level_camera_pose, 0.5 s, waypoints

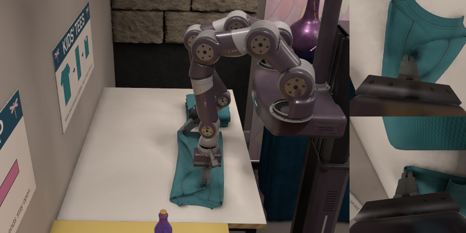R 53 941 1560, -70 71 1, 71 70 -1, 4. L 126 938 1215, 0 100 0, -100 0 1, 2. Base. Camera 967, 1 49 87, 100 -2 0
R513735640430571501571570499004 L532734554500600500400500501002 B500500500

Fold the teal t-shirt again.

R513735640430571501571570499003 L532734554500600500400500501004
